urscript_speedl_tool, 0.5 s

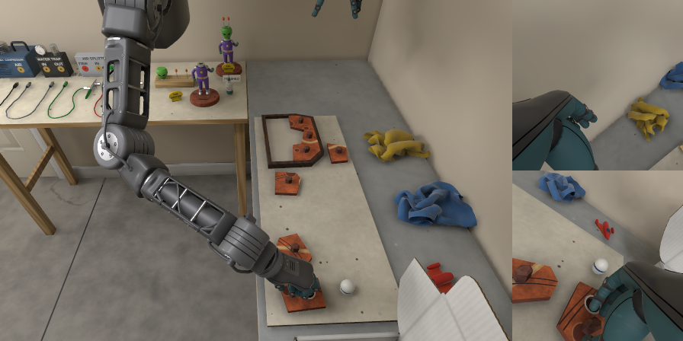R 84 713 337, 0 100 0, 100 0 -6, 31, tips 15 24 124, 24 70 125, 6 70 125, -10 40 66. L 233 350 1004, 0 100 0, -100 0 6, 96, tips 15 12 123, 21 -106 124, 4 -106 125, -13 -107 122. Base. Camera 762, 0 71 71, 100 0 0

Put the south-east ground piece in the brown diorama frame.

speedl(in_tool([0.000, 0.000, 0.017, 0.00, 0.00, 0.00]), a=5) # right
rq_move(206) # right
set_thumb([-0.001, 0.008, 0.000]) # right
set_index([0.000, -0.015, 0.000]) # right
set_middle([0.000, -0.012, 0.000]) # right
set_ring([0.000, 0.000, 0.000]) # right
speedl(in_tool([0.000, 0.000, 0.000, 0.00, 0.00, 0.00]), a=5) # left
rq_move(0) # left
set_thumb([0.000, 0.000, 0.000]) # left
set_index([0.000, 0.000, 0.000]) # left
set_middle([0.000, 0.000, 0.000]) # left
set_ring([0.000, 0.000, 0.000]) # left
set_base([0.000, 0.000, 0.000])
